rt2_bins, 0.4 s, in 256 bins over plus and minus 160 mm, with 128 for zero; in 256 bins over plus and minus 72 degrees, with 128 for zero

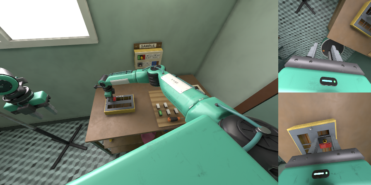R 675 -14 68, 1 0 -100, 96 -29 1, 43. L 495 278 317, 0 1 -100, -1 -100 -1, 48. Base. Head -24 49. Camera 122 -31 715, 60 -27 -75, -41 -91 0

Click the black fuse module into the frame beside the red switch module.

0 129 128 138 128 128 128 120 129 128 127 128 128 128 143 128 128 128 128 128
